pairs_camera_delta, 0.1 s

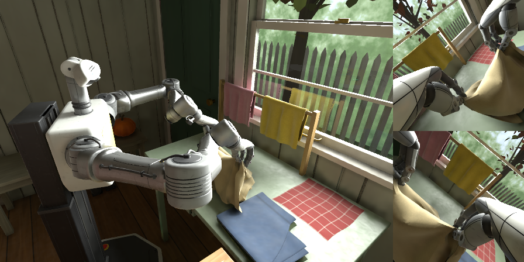R 187 133 1001, 9 86 51, 76 -39 52, 0, tips 19 51 131, 26 63 136, 5 61 135, -11 56 132. L 79 52 1147, 12 87 47, -98 18 -8, 0, tips 20 -58 129, 29 -65 137, 5 -47 130, -11 -52 131. Base. Camera 1598, -2 -89 -46

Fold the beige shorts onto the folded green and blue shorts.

R: position x=-13 y=-20 z=+38 rotation rx=+0.0 ry=+0.0 rz=-0.1 thumb thumb_x=+3 thumb_y=+29 thumb_z=-17 index index_x=-5 index_y=-25 index_z=-11 middle middle_x=+0 middle_y=-12 middle_z=-6 ring ring_x=+0 ring_y=+0 ring_z=+0 | L: position x=-12 y=-19 z=+36 rotation rx=+0.1 ry=+1.9 rz=+1.9 grip=+1 thumb thumb_x=+3 thumb_y=-25 thumb_z=-16 index index_x=-9 index_y=+31 index_z=-14 middle middle_x=+0 middle_y=+0 middle_z=+0 | base forward=+0 left=+0 turn_left=+0.0
